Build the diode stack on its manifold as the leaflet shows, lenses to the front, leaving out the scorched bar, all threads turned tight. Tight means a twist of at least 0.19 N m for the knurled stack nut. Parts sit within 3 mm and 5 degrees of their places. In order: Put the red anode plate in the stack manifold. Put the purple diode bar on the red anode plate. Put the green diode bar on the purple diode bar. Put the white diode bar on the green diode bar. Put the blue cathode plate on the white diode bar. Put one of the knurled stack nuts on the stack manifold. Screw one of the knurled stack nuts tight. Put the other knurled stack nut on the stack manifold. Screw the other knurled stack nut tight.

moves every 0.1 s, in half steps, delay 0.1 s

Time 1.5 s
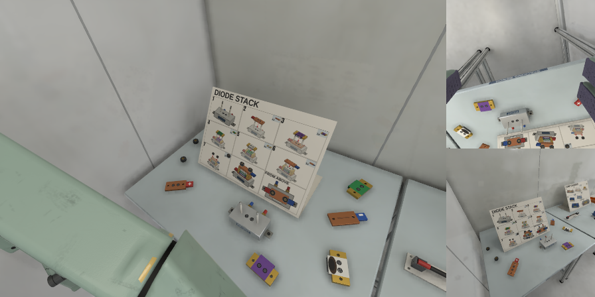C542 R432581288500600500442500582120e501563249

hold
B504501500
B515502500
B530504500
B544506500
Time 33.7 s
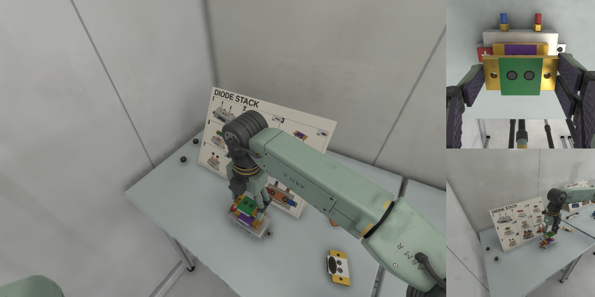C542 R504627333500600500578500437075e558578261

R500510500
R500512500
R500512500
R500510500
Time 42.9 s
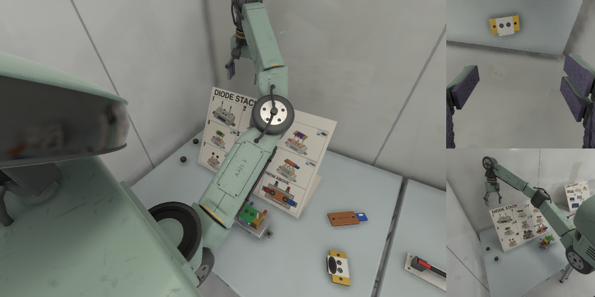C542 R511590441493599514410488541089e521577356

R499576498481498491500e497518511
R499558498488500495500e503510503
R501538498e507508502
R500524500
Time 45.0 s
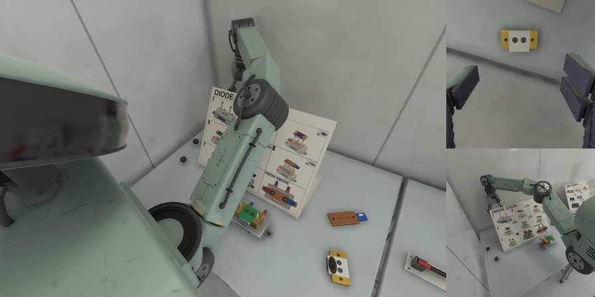C542 R512610442500600500406500535089e515565353

R502542499496500501500e522530506
R502580499492500502500e539562512
R502602499492500502500e544580517
R502600499492500502500
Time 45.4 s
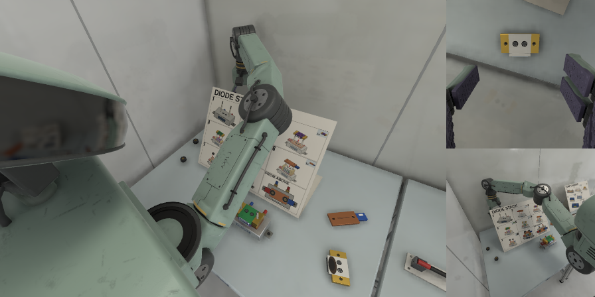C542 R512618441499600498406500535089e519571354

R501576498495500503500
R499552498497500503500
R500526500
hold
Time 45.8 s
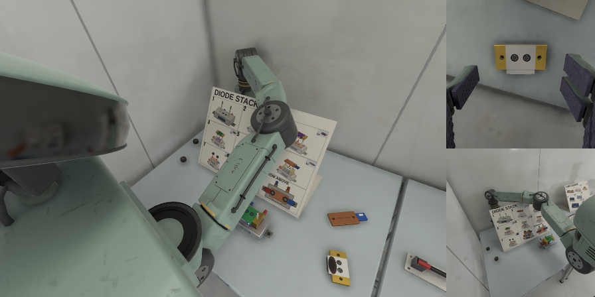C542 R512634441498600494406500535090e524581356

hold
hold
R500500500
hold
Re492482500
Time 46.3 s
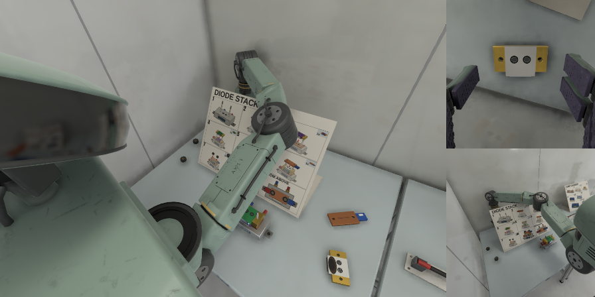C542 R512635441497600493406500535089e524582356

Re482464496
Re476454496
Re474456497
Re471458500
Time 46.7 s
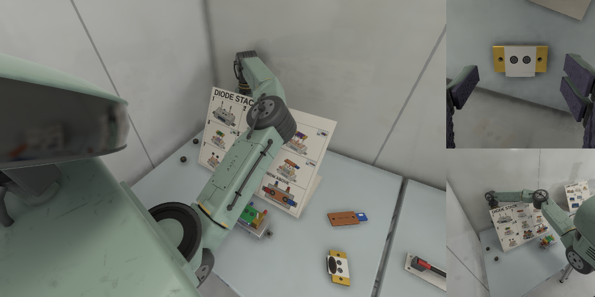C542 R512636441497600493406500535089e521576355

Re469462500
Re469466502
hold
hold
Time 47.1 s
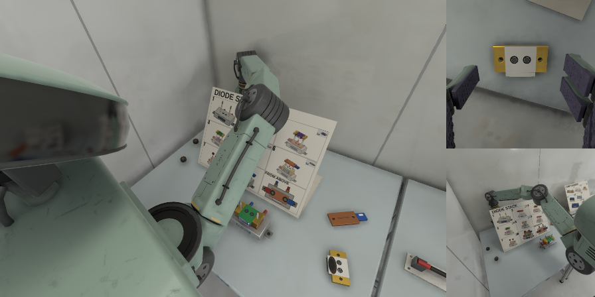C542 R512636441497600493406500535089e515568355

hold
R500538500e517522502
R500568500e534544503
R502558499e530538502
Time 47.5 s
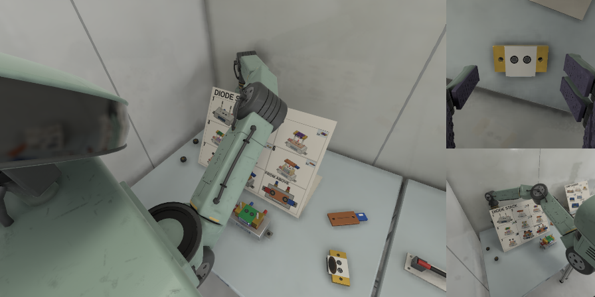C542 R512638441498600494406500535089e515569355

Re515516500
hold
hold
R500502500
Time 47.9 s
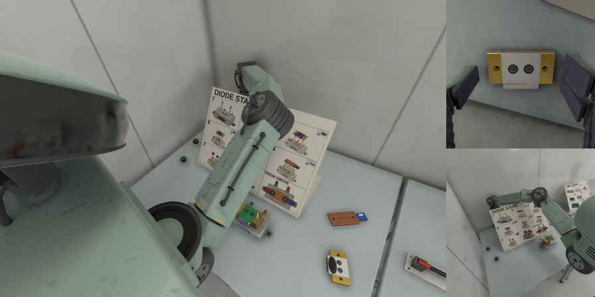C542 R512645441497600493406500535089e519574356

Re490490501
Re480478503
Re474474505
Re476476504
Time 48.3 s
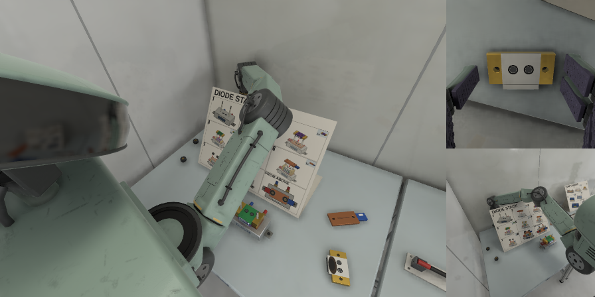C542 R512645441497600493406500535089e517572356

hold
hold
hold
R500512500
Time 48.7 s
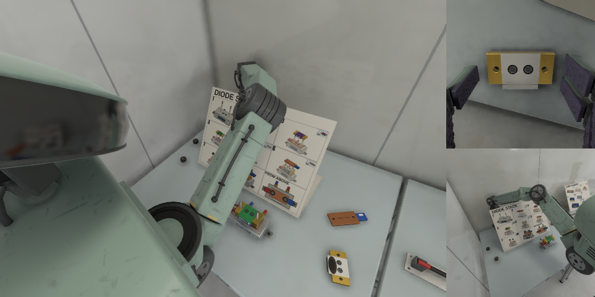C542 R512645441497600493406500535089e514569356

R500522500500500500477e509514502
R500518500e509512502
Re504506501
hold
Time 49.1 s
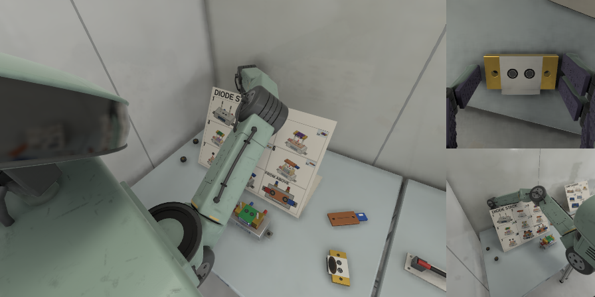C542 R512648441497600493406500535082e515571356

hold
R500500500
hold
hold
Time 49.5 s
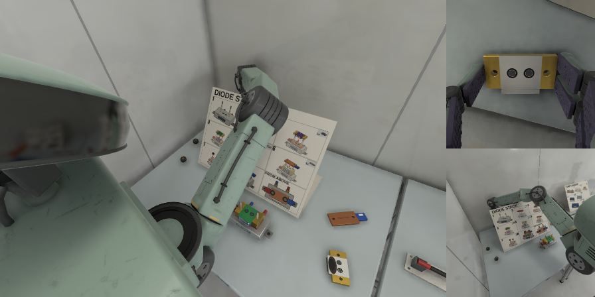C542 R512648441497600493406500535076e515571356

hold
hold
R498468499e507498494
R497434497e511496489
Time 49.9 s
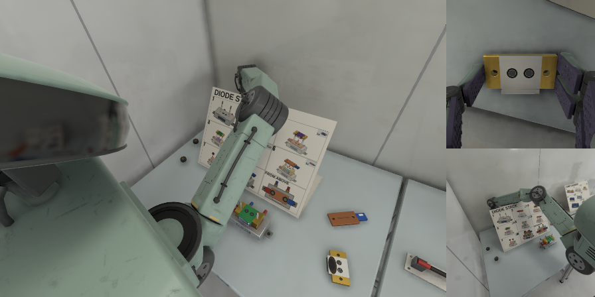C542 R512648441497600493406500535075e515571356

R499406498503500497500e514494484
R502396499505500497500e515496486
R501388502508500498500e514500490
R501380502508500498500e507504496
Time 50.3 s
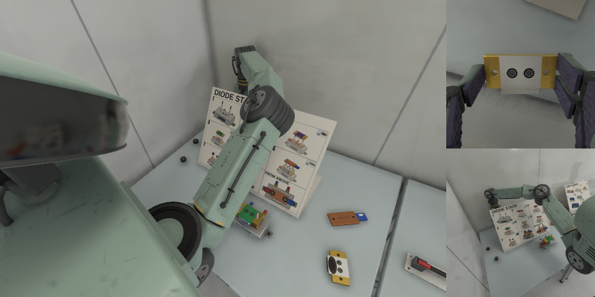C542 R512628441499600496406500535075e518570353

R501374502513500501500e508508498
R501374502518500504500e505498495
R501376502521500507500e502490491
R498372501523504508500e496476486
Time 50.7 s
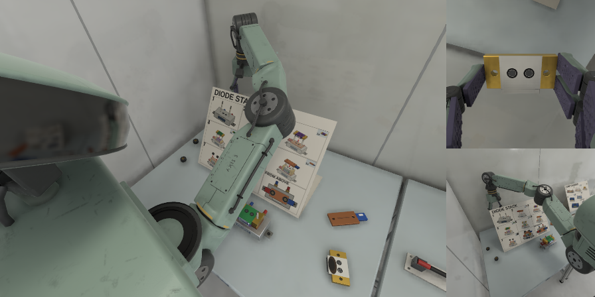C542 R512602441498600507406495535075e520570352

R494378491518526512500e485464483
R484384478512552515500e483454476
R466410451504572515500e505466464
R451438426496584518500e530480449
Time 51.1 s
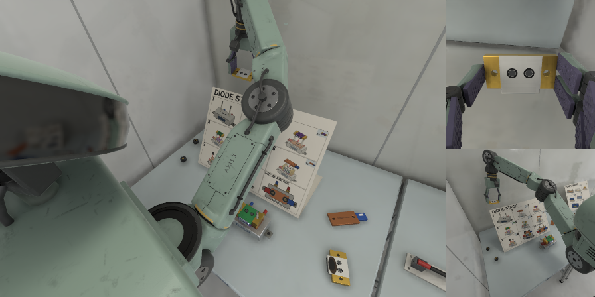C542 R510578438492598520419482555075e518563348

R444472407493588519500e548490433
R446496401493586521500e552494424
R450510400493582519500e548498423
R456514406491576519500e541506437
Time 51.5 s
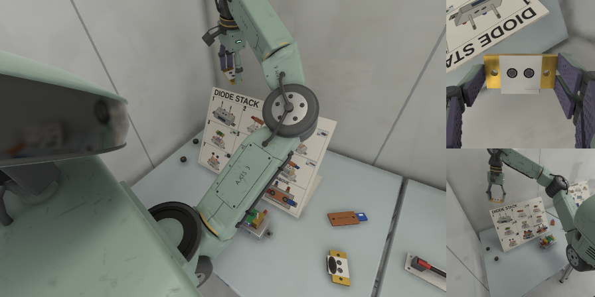C542 R499573420493597522468477592075e526560335

R467514422492564517500e534514456
R477512438493548512500e530520471
R487508458496530507500e522520488
R491506473497518505500e514516496
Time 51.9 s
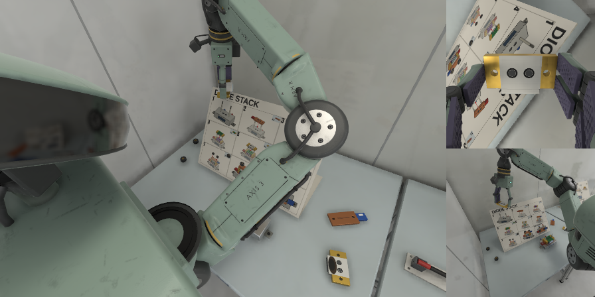C542 R493575404493598521511480597075e534562324

R494504487e506510500
hold
hold
hold
B499500500
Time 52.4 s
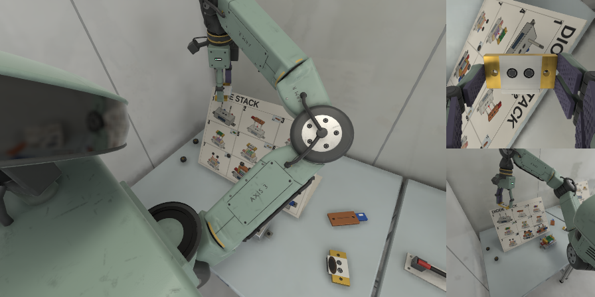C542 R492576402492598520516481597075e536564324

B490500500
B475500500
B459500500
B449500500
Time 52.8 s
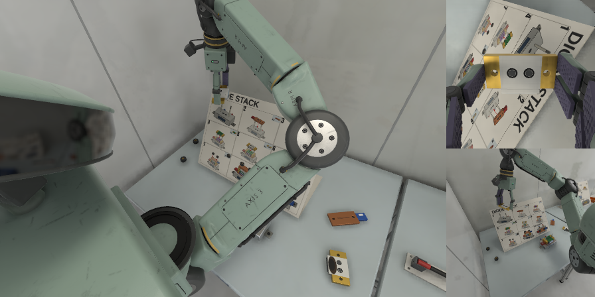C542 R488576398492598520516482597075e533564321

B448500500
B455500500
B470500500
hold
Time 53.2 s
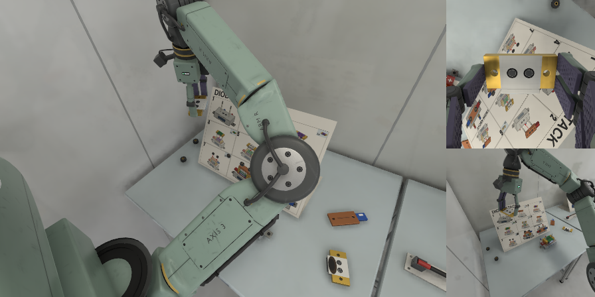C542 R473575384492598521516481597075e518564307

hold
hold
hold
hold
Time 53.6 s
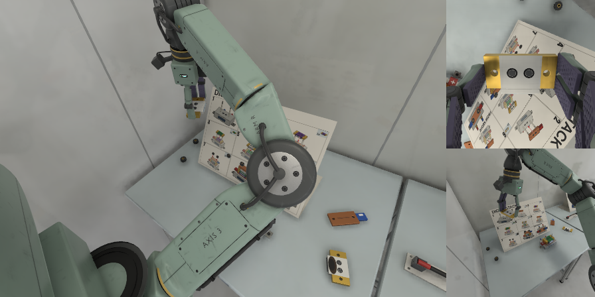C542 R473576384492598520516481597075e516564305

hold
hold
R505508488499510502500
R511518472498524507500
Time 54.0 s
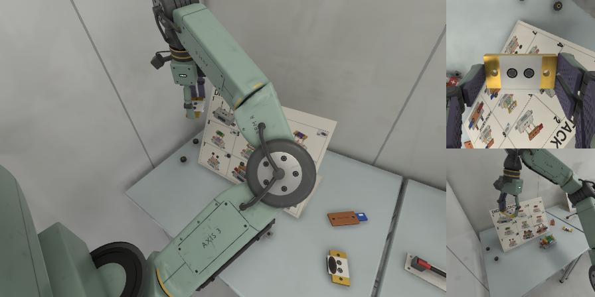C542 R472576383492598520516481597075e516564305

R523532454497546511500
R529540440493564514500
R535548429490578515500
R535552424488584516500e525516415
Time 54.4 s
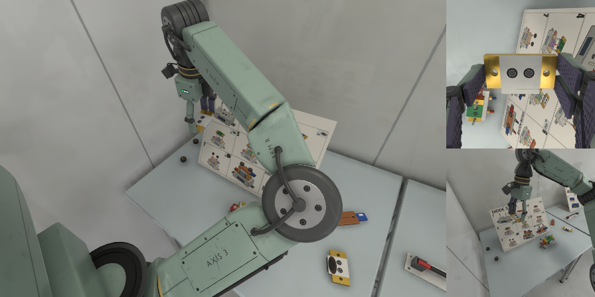C542 R477583373492598520552487585075e521566294

R537554424487588514500e524526419
R539556421485590512500
R539556421486588508500
R537554422485588506500e497506412
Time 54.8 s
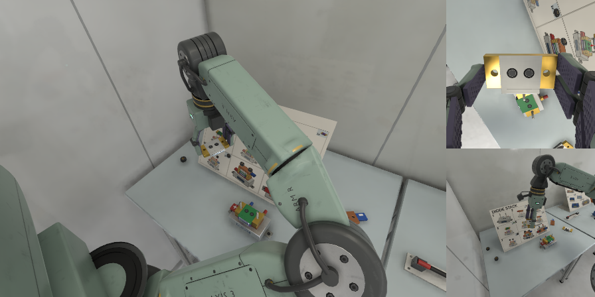C542 R485595357494599516593500538075e525569275

R535554424488588503500e497516420
R537556424488590501500e487508414
R535554429490584501500e485508423
R529548438494574500500e492518440
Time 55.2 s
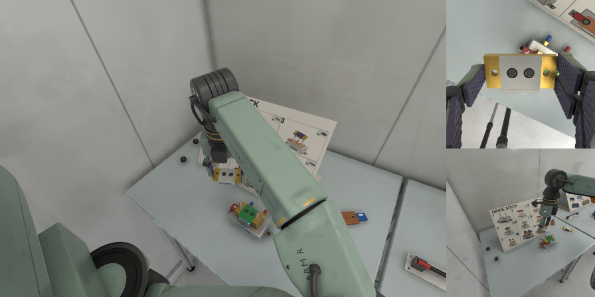C542 R493607341500600509597502476075e524571256

R524546452495560497500e491514451
R518540466497546497500
R507530481498528499500
R502522493500512500500
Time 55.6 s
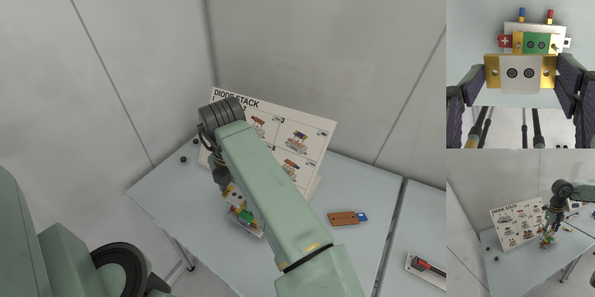C542 R497616332505600506580500439075e522573245

R502510499500502500500
R502502499
hold
hold
R513510501
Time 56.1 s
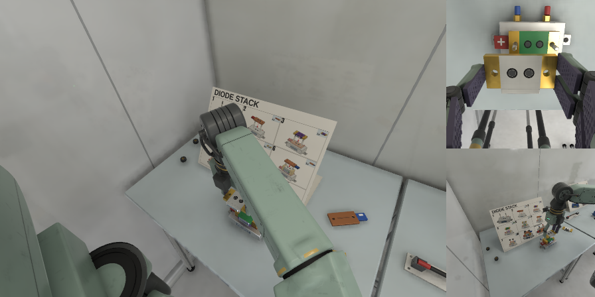C542 R497618332505600506578500438075e521574244

R525520501
R531526500
R527524501500502500500
R516520500
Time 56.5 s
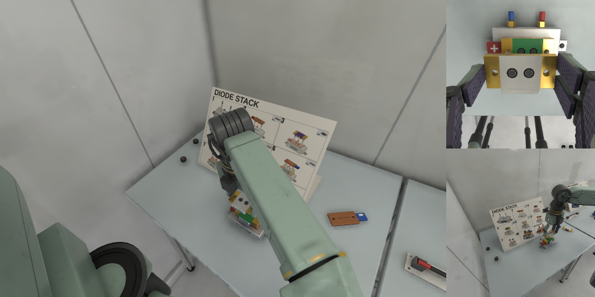C542 R502622332504600505578500438075e522576243

R506514500
R502506499
hold
hold
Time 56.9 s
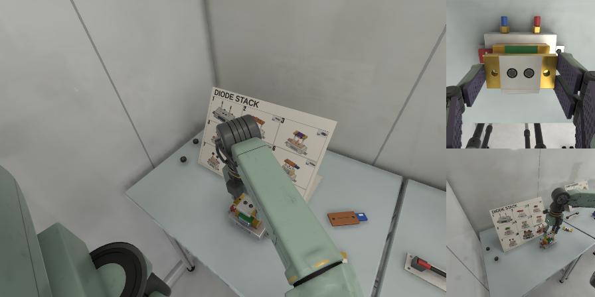C542 R504625332504600505578500437075e523578242

hold
R500502500
R500506500
R500510500
R500512500
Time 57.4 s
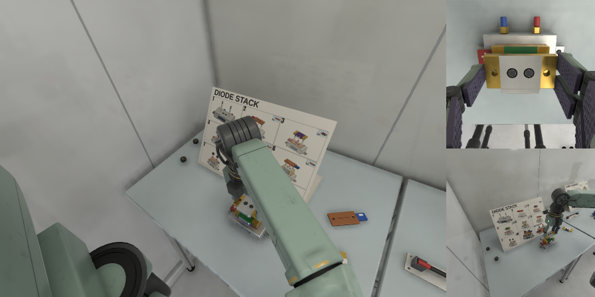C542 R504626332505600506578500437075e523578242

R498512501
R498510501
R500510500
R500510500
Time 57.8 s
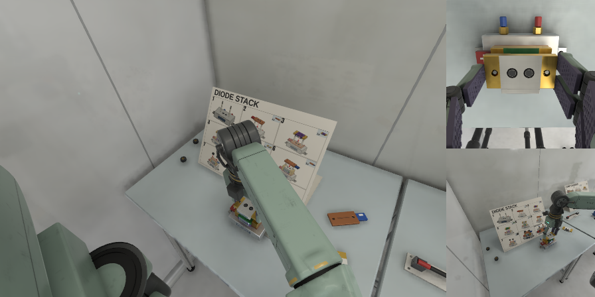C542 R504629332505600505578500437075e523579242

R500510500
R500510500
R500510500
R500510500
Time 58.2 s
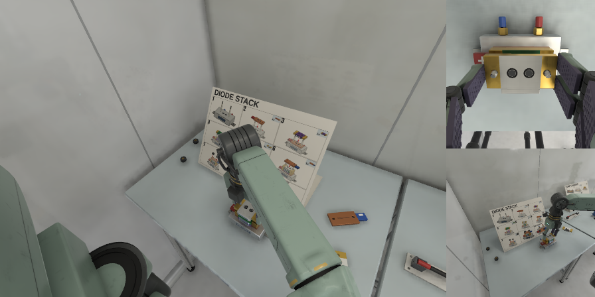C542 R504631332504600505578500437075e523580242

R500512500
R500512500
R500508500
hold
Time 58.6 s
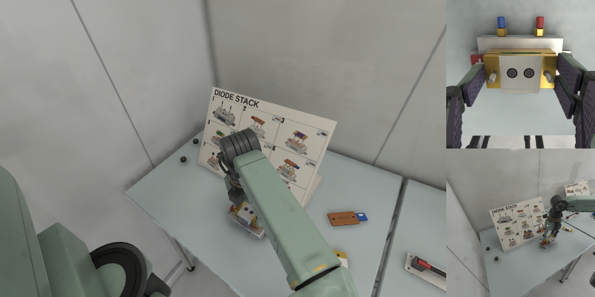C542 R504634332505600505578500437075e524581242

R500498500
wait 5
R500500500500500500510
hold
hold
hold
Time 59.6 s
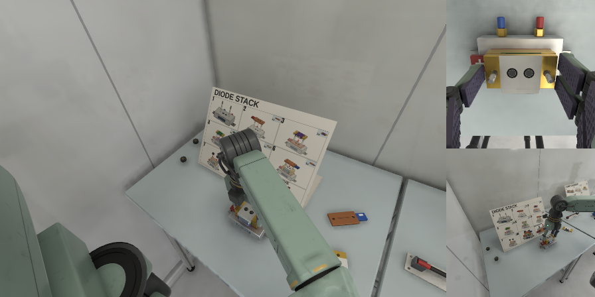C542 R504634332505600505578500437081e524581242

hold
hold
R500482500
R502462499500494500466
R512436497500470500500
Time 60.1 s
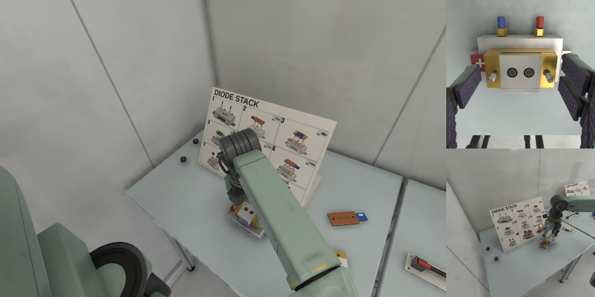C542 R504633332504600505578500437086e524581242

R525426493498446501500
R558446484496426501500e509528495
R589478476496416501500e501526479
R608508469496410501500e493522467
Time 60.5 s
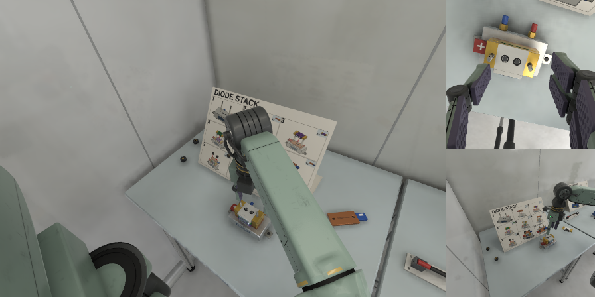C542 R509620331502600506594500466061e524582242

R607524467498408501500e487508468
R609532466498408499500e491510475
R608532469497410497500e496510485
R608532471497410497500e499504496
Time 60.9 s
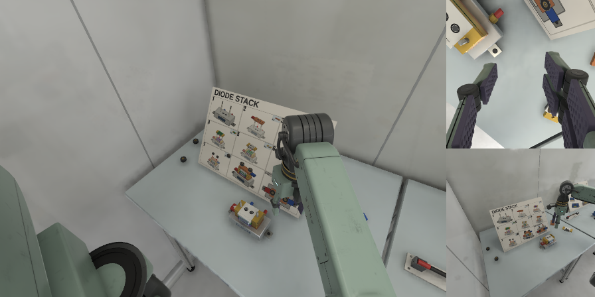C542 R531623325498600504596501530051e523586235

R611532474497408497500e505510505
R608534487498410494500e516516521
R607536504498410494500e520508534
R593536529498416494500e527508553
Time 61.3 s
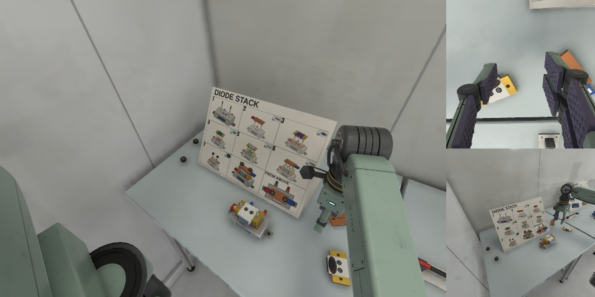C542 R553629320497600502559500581051e524588237

R571530547499426496500
R551530550499440496500
R538530542501454496500
R521526525501472496500
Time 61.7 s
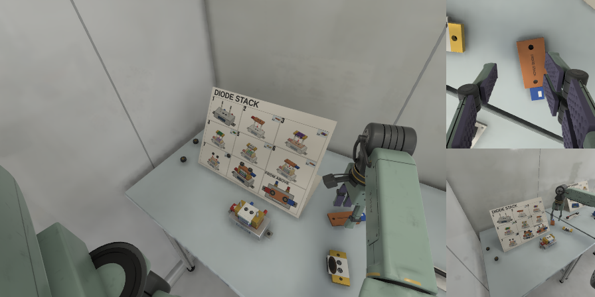C542 R569636328498600500509500600051e530591249

R509520512
R503512503499496498500
R500506500
hold
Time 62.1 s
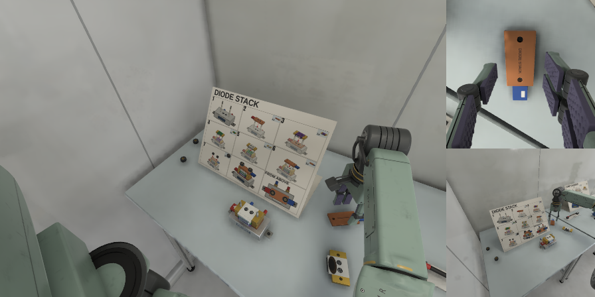C542 R572640331500600500496500600051e531594252

hold
R499512498
R499526498
R499532498
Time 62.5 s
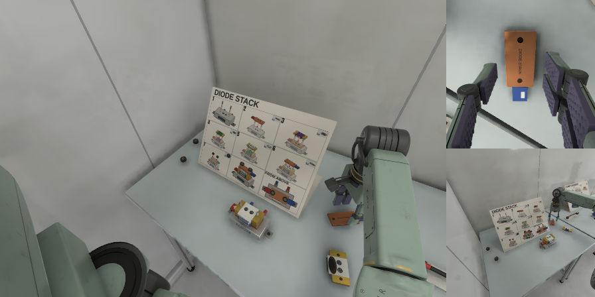C542 R572641331500600500496500600051e531594252

R500528500
R500520500
R500514500500500500478
hold
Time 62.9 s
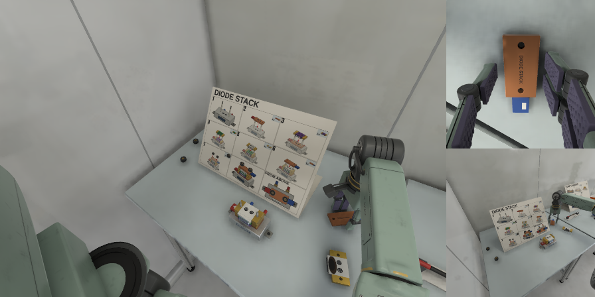C542 R572647331500600500496500600052e532597251

hold
R500500500
hold
hold
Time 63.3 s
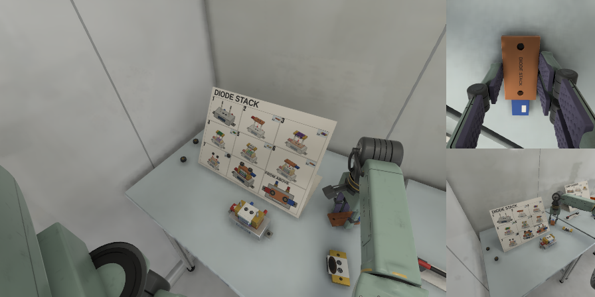C542 R572648331500600500496500600038e532598251

R498482501500502500500
R494464493500504500500
R475448469501514498500
R451446447499526498500
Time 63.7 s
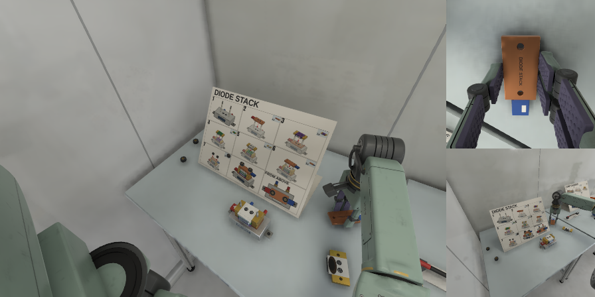C542 R571644330500600500497500600037e531596251

R422448449500534500500
R399454469501536502500
R389462503501538502500
R386464531499540502500
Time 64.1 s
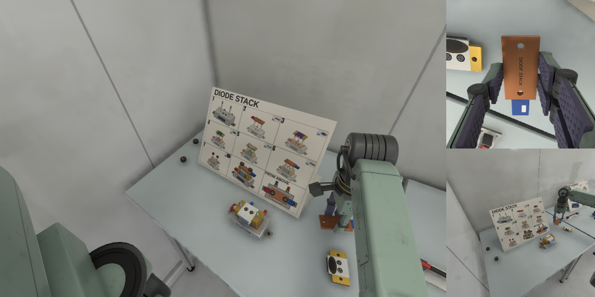C542 R557634322501600501518499598037e525590238

R385466552499540502500
R389466557501538502500
R397468555501534502500
R407472548501532502500e503468541
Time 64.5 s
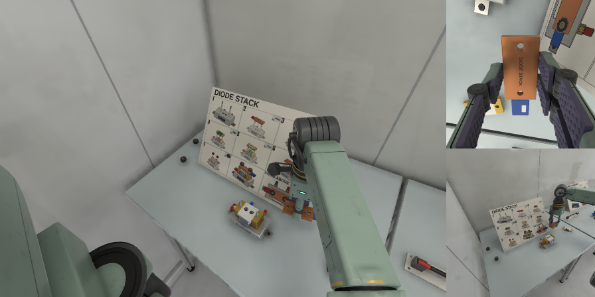C542 R534628330501600500545500589037e524581241

R422476542501526502500e511490541
R439482533501520502500e509494535
R458486522501512502500
R475492513500506500500
